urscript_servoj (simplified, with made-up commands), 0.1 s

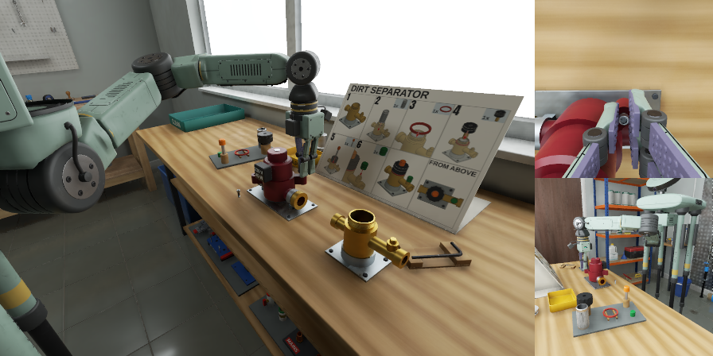R joints -35 107 88 101 73 88 -51, 706 -146 95, 0 0 -100, -26 -97 0, 9. Torso joints 613. Base. Camera 178 -501 390, 65 61 -45, 65 -75 -7
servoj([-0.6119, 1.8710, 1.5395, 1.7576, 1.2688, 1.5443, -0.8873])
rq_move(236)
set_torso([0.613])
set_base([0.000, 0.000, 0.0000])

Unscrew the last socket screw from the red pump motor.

servoj([-0.6221, 1.9263, 1.5831, 1.7643, 1.2228, 1.4914, -1.4165])
rq_move(240)
set_base([0.000, 0.000, 0.0001])
